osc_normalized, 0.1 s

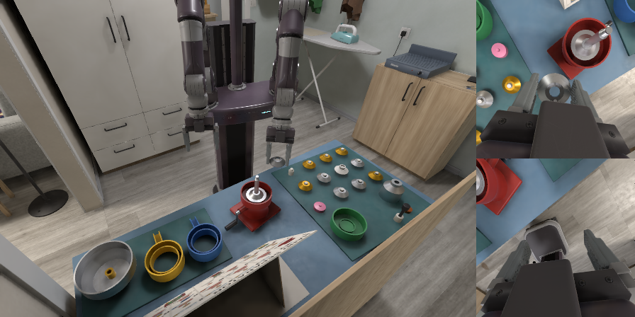R 310 -244 211, 14 -3 -99, -21 -98 0, 94. L 434 3 176, 37 -18 -91, -45 -89 0, 57. Base. Camera 1025 -317 740, -74 21 -64, 29 96 -1

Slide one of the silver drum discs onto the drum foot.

[0.000, 0.000, 0.000, 0.000, 0.000, 0.000, -1.00, 0.072, -0.111, 0.065, 0.001, -0.005, -0.035, -0.12, 0.000, 0.000, 0.000]
